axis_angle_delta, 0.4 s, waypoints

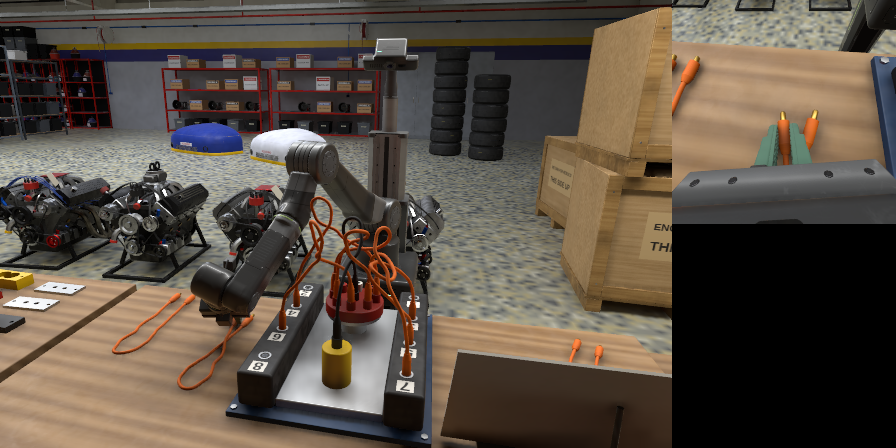R 517 -302 18, -66 -15 -74, -22 97 1, 14. Base. Camera 1448 170 577, -93 -21 -29, -22 98 1

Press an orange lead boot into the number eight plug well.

position: 1.3 0.3 6.0; rotation: 0.35 -0.93 0.13 10.8; gripper: 0.0
base: 0.0 0.0 0.0
